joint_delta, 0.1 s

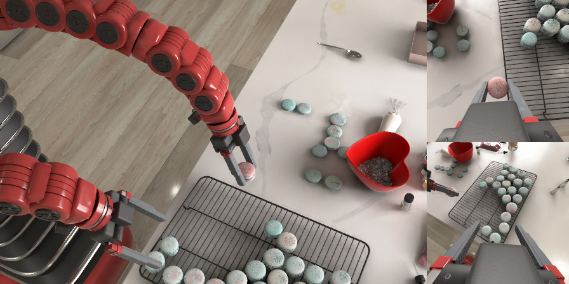R joints -2 13 28 25 74 -33 -1, 675 -186 156, 50 32 -81, 38 -92 -13, 80. L joints -55 35 34 -7 -8 -15 -14, 739 91 58, 37 -3 -93, -6 -100 0, 43. Torso joints 781. Camera 990 -547 988, -30 57 -77, 90 43 -3

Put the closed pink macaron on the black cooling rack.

L460489482506506496574497
